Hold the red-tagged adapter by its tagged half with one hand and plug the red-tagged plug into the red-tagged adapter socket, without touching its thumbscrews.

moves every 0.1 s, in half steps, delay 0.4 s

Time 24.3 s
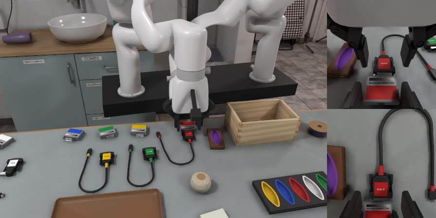C532 R518612418500600497400499492056e462510502 L519620432506544410400500493058e595531514

R459436481 L495418536
R461446482 L496418548
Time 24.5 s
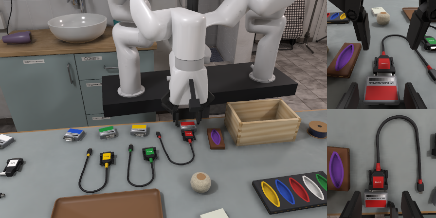C532 R516604416500600497400500492056e463509505 L519620432506544410400500493071e595530514

R467460487 L496428548
R477472490 L498442539e517472533
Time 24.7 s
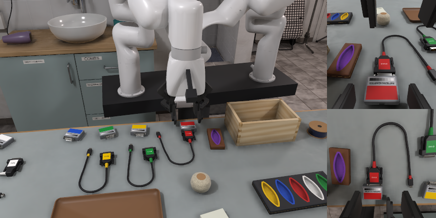C532 R513596415500600496400500492056e463508508 L519617433506544410400500493072e597527517

R488488496 L500470523
R494494498 L502488507
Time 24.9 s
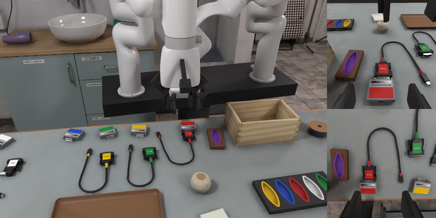C532 R508590413500600497400500492056e463507510 L518608437506544410400500494072e599522522

hold
hold
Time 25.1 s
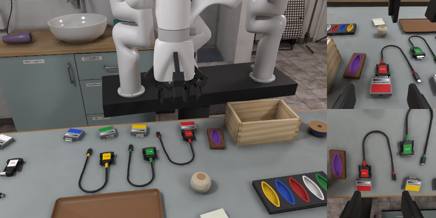C532 R505586411500600497400500492056e463507510 L518601442506544410400499494072e601518526

hold
R500502500
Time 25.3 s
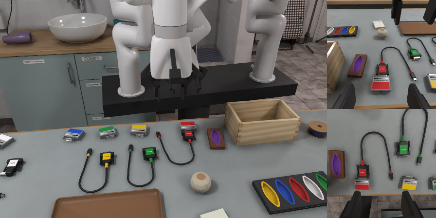C532 R504585411500600497400500492056e463507511 L518598444506544410400500493072e602518527

hold
hold
